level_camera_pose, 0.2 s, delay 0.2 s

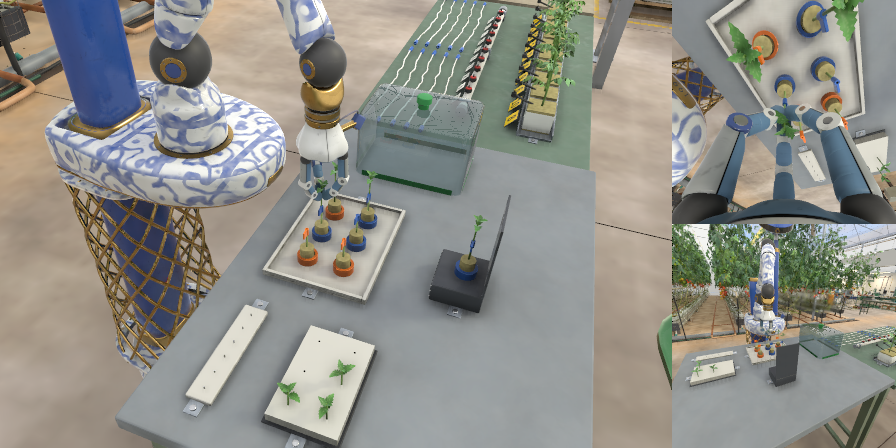R -12 604 801, 0 100 0, 25 0 -97, 0, tips 0 -7 146, 7 4 146, -7 4 146. Base. Camera 719, 2 65 76, 100 -3 0
R497651450500600500525500403000t500500500i500500500m500500500 B500500500

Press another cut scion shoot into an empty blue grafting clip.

R497652450t500503499i497498498m503498499
